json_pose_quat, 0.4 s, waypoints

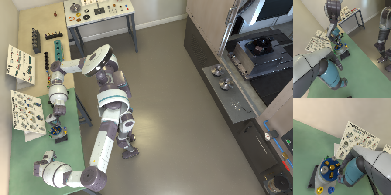R 533 -6 155, 0 1 -100, 94 -35 -1, 13, tips 21 33 153, 24 78 155, 9 55 87. L 542 327 195, 1 0 -100, -6 100 0, 19, tips 22 -31 153, 23 -85 155, 9 -55 93. Base. Camera -76 993 1805, -11 -52 -84, -96 28 -5
{"right": {"position": [0.533, -0.006, 0.155], "rotation": [0.006, -0.820, -0.572, -0.003], "gripper": 0.013, "thumb": [0.021, 0.033, 0.153], "index": [0.024, 0.078, 0.155], "middle": [0.009, 0.055, 0.087]}, "left": {"position": [0.542, 0.327, 0.195], "rotation": [0.003, -0.031, 1.000, 0.002], "gripper": 0.019, "thumb": [0.022, -0.031, 0.153], "index": [0.023, -0.085, 0.155], "middle": [0.009, -0.055, 0.093]}, "base": [0.000, 0.000, 0.000]}

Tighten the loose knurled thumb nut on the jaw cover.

{"right": {"position": [0.534, -0.006, 0.155], "rotation": [0.006, -0.821, -0.571, -0.003], "gripper": 0.004, "thumb": [0.002, 0.041, 0.153], "index": [0.041, 0.072, 0.155]}, "left": {"position": [0.542, 0.327, 0.194], "index": [0.022, -0.085, 0.154]}}
